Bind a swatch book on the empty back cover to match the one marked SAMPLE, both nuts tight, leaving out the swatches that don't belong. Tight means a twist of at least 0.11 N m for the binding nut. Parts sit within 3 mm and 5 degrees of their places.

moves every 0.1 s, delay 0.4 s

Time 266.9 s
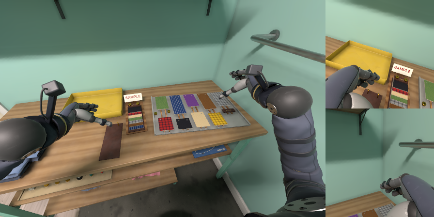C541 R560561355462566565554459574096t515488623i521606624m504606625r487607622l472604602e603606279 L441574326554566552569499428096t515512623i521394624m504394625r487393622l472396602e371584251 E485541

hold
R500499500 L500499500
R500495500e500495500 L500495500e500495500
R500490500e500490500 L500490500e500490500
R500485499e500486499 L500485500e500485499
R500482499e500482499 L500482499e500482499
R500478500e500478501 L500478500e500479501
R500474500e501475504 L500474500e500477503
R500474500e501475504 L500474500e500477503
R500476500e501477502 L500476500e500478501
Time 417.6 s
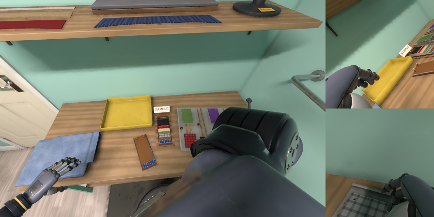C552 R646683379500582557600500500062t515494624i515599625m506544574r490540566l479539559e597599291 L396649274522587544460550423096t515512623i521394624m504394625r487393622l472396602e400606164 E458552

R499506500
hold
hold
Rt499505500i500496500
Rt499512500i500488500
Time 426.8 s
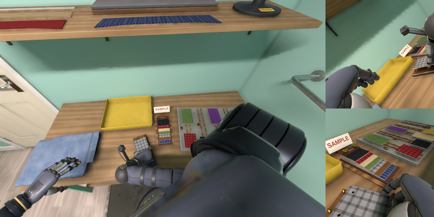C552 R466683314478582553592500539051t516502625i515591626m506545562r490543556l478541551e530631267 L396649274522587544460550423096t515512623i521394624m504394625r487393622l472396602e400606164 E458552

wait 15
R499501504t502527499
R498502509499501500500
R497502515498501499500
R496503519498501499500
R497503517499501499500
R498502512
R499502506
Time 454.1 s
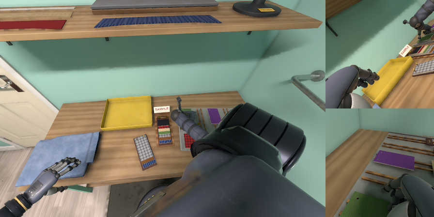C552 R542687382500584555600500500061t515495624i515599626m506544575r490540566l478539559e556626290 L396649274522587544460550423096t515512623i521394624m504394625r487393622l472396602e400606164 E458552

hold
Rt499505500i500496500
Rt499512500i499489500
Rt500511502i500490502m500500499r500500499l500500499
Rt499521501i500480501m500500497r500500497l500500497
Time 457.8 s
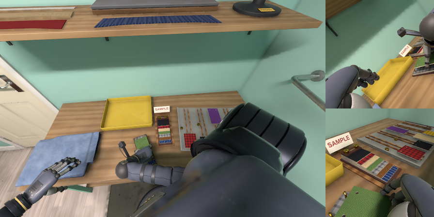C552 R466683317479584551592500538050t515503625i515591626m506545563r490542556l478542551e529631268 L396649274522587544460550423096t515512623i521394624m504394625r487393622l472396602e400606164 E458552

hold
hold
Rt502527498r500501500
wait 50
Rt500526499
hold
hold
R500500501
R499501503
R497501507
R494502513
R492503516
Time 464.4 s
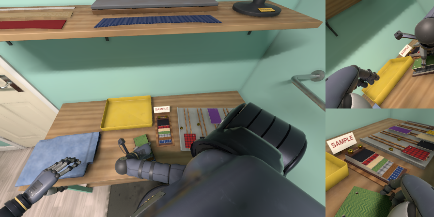C552 R464684322479584551592500538051t515502625i515591626m506545563r490543556l478542551e526631270 L396649274522587544460550423096t515512623i521394624m504394625r487393622l472396602e400606164 E458552

R500503500
R500505500
R500506500
R500505500
R500504500
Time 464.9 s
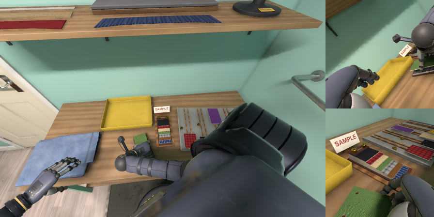C552 R463686325479584551592500538051t515503625i515591626m506545563r490543556l478542551e525631274 L396649274522587544460550423096t515512623i521394624m504394625r487393622l472396602e400606164 E458552

hold
hold
hold
hold
hold
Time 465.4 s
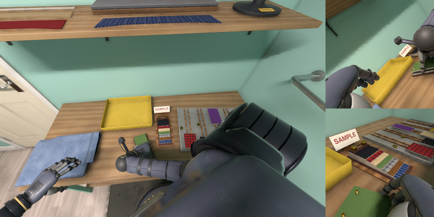C552 R463688325479584551592500538050t516503625i515591626m506545563r490543556l478542551e524631274 L396649274522587544460550423096t515512623i521394624m504394625r487393622l472396602e400606164 E458552

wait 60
R500501500
R500503500
R500505500
R500506500
R500506500t502520500i501480500
Rt500507500i500493500
Rt500499500i500501500
Rt499498500i500502500
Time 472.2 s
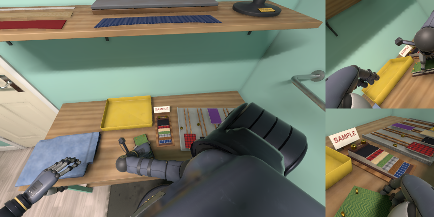C552 R463690325479584551592500538050t516503625i515591626m506545563r490543556l478542551e524631274 L396649274522587544460550423096t515512623i521394624m504394625r487393622l472396602e400606164 E458552

Rt500497500i500503500
Rt500496500i500503500
Rt500492500i500507500m500499505r500500503l500498504
Rm500498507r500499504l500499503
Rm500499507r500498507l501498506
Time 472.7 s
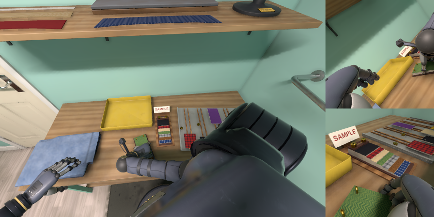C552 R463691325479584551592500538054t516501625i515594626m506545563r490543556l478542551e523631274 L396649274522587544460550423096t515512623i521394624m504394625r487393622l472396602e400606164 E458552

Ri500501500m500500506l501500503
R500499500r500501503l500500503
R500493500m500500503r500500502l500500502
R502484500t499503500i500497501r500499503l501499503
R508472500t499507502i500492502r500499502l501499502
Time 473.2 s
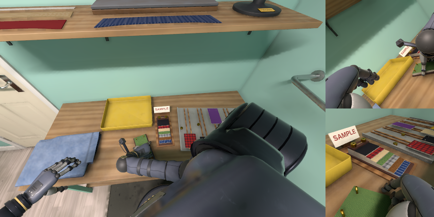C552 R463691325479584551592500538065t515492624i515601625m506543570r490541560l478540555e523631274 L396649274522587544460550423096t515512623i521394624m504394625r487393622l472396602e400606164 E458552

R516464501500501500500t499502500i500497500e522502502
R531467503500502500500t500507501i500494501m500500499r500500499
R543475504500504500500t500498499i500503499m500501500r500500501
R551484504500505500500
R553491504500505500500m500500501
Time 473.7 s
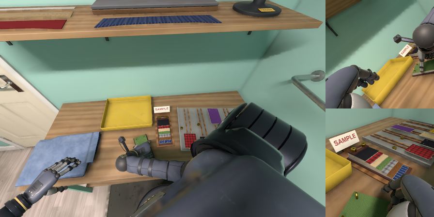C552 R464685325479584551592500538061t515495625i515599626m506543574r490540566l479539559e527631273 L396649274522587544460550423096t515512623i521394624m504394625r487393622l472396602e400606164 E458552

R553497504500505500500
R553500504500505499500e541491487
R553501505501504499500r500500499e537489477
R553502505501504500500e534487472
R553504504500505500500e529485469
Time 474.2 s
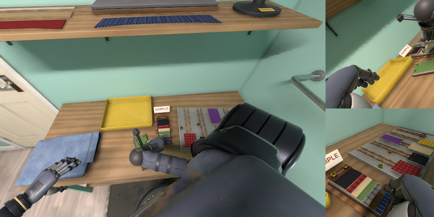C552 R486673326482584551595500532061t515495624i515598626m506544574r490540567l479539559e547630272 L396649274522587544460550423096t515512623i521394624m504394625r487393622l472396602e400606164 E458552

R553505503500506500500e527484474
R553505503500506499500e525484477
R553506504500505499500e524483480
R553507504500505500500
R553506504500505500500
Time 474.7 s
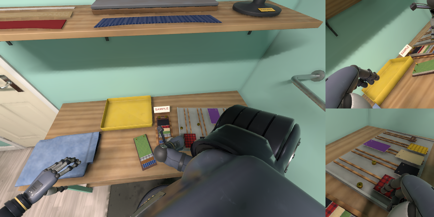C552 R515673329486584552597500525061t515495624i515599625m506543575r490540566l479539559e566624260 L395649274522587544460550423096t515512623i521394624m504394625r487393622l472396602e400606164 E458552

R553506504500505500500
R552507504500505500500e520482490
R553507504500505499500e512485485
R553506504500504499500e504489480
R552506504500504500500e503490483
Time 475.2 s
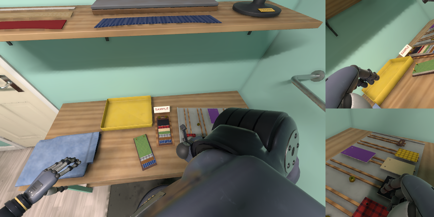C552 R543677331491584553599500515061t515495624i515599625m506543575r490540566l479539559e580615251 L396649274522587544460550423096t515512623i521394624m504394625r487393622l472396602e400606164 E458552

R552506503500505500500e501493486
R551506503499505500500e503493493
R548506503499505500500
R537504503e503497499
R523502502500502499500e495503495
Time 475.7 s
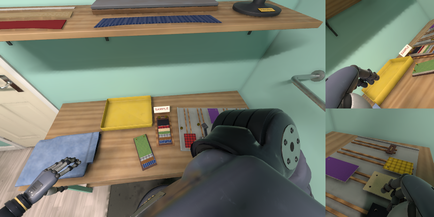C552 R572680333496584554600500507061t515495624i515599625m506543575r490540566l479539559e586607244 L396649274522587544460550423096t515512623i521394624m504394625r487393622l472396602e400606164 E458552

R511501500
R503500500
hold
hold
hold
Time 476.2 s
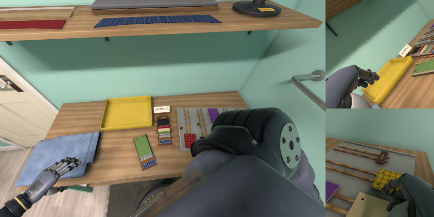C552 R593683335499585553600500501061t515495624i515599625m506543575r490540566l479539559e587605241 L395649274522587544460549423096t515512623i521394624m504394625r487393622l472396602e400606164 E458552

hold
hold
hold
hold
hold
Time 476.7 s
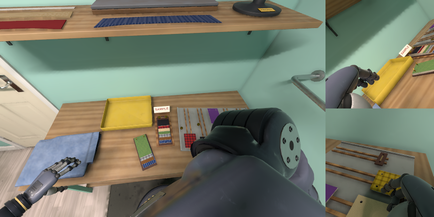C552 R594683335500585553600500500061t515495624i515599625m506543575r490540566l479539559e586605241 L395649274522587544460550423096t515512623i521394624m504394625r487393622l472396602e400606164 E458552

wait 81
Lt508497501i500496499m500499500
Lt538472501i502485493m500489498r500496498l500499500
Lt558441487i504472483m500473493r499488495l497496497
Lt548416466i505469476m500466486r497473486l493489491
Lt507413453i504479481m500472485r496470481l490483485
Lt481439464m500484489r496480486l491486487
Lt483472483i501496495m500491492r498492492l494490490
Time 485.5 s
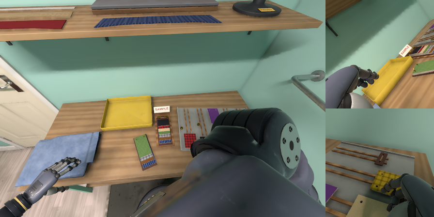C552 R594683335500585553600500500061t515495624i515599625m506543575r490540566l479539559e587605241 L396649274522587544460550423096t529506625i521389622m504391625r487392622l472396602e400606164 E458552

Lt489492497i498504504m500499498r499498498l498497496
Lt496508507i492527522m500529516r500512509l499500499
Lt491522512i490558530m500581511r503559519l503529515
Lt482536510i494583520m502596478r506594491l511566505
Lt471543499i498566505m503568450r506580456l515575474
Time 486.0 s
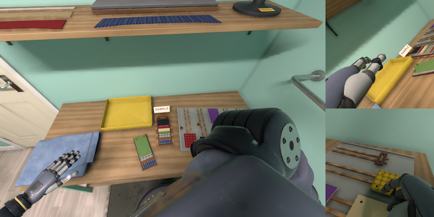C552 R594683335500585553600500500061t515495624i515599625m506543575r490540566l479539559e587605241 L396649274522587544460550423030t562400576i527358598m504351607r483359602l462381590e400606164 E458552

Lt473535493r502540452l511547458
Lt482522495i500511497m501504482l506514467
Lt493508497i501506498r501501490l503500486
Lt498502499
R500503500 Lt498502498i500502499r500499496l501500498
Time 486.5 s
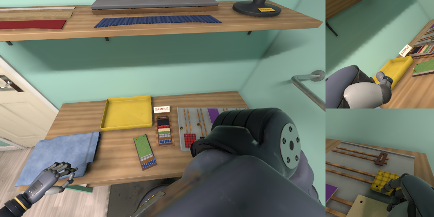C552 R594683335500585553600500500061t515495624i515599625m506543575r490540566l479539559e587605241 L396649274522587544460550423000t540433588i517439628m505452592r489453596l471448595e400606164 E458552

R499508501
R499513501500501500500 Li500500501
R500517500 Li500501500
R500516500
R500513500 Li500501500
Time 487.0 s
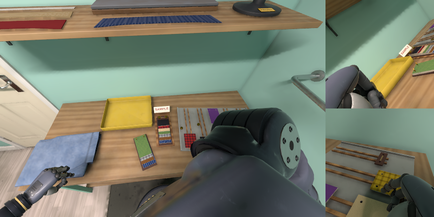C552 R594683335500585553600500500061t515495624i515599625m506543575r490540566l479539559e586605241 L396649274522587544460550423000t523454581i518454624m506456575r490460567l478461560e400606164 E458552

R499508500 Li500498501
hold
R500502499500500500500
Rt499502500i500498500
Rt499510500i500490500
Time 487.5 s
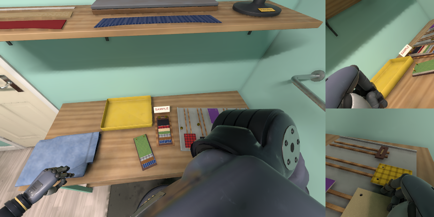C552 R594691335501585553600500499061t515495624i515599625m506543575r490540566l479539559e583609243 L396649274522587544460550423000t521456580i518454624m506456575r490460566l478462560e400606164 E458552

Rt499507501i500493501m500500499
Rt499519502i500482502m500500497r500500497l500500498
Rt499528499i501473499
R500496500t499528498i501472498m500500497r500500497l501500497
R500488500m500500497r500500497e507493497
R490478499500499500500m500500497l501501498e507491494
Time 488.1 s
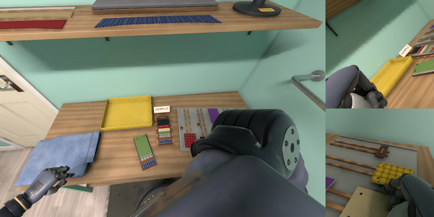C552 R594691335500584554600500499055t517499624i515594625m506543574r490540566l479539559e583609243 L396649274522587544460550423000t521456580i518452625m506456575r490460566l478462560e400606164 E458552

R475473497500498500500t502527499i502475499m500500497r500500497l500500498e502493490
R460477495500496500500m500500497l500500498e493500489
R450486494500495500500m500500497r500501497l500500498e486507491
R444493494500495500500e482511494
R444494494500495500500m500500497r500501498l500501498e489510503
